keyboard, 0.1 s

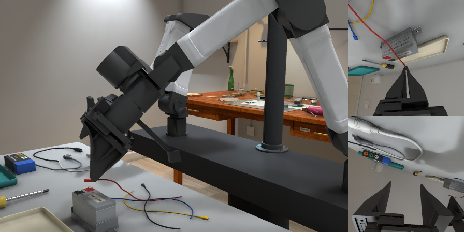R -231 254 995, -69 38 -61, 71 21 -67, 75. L -146 234 659, -68 69 -24, 28 -5 -96, 3. Camera 334, 0 18 98, 100 0 0

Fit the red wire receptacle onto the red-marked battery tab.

L> d1 f1 e4 x3
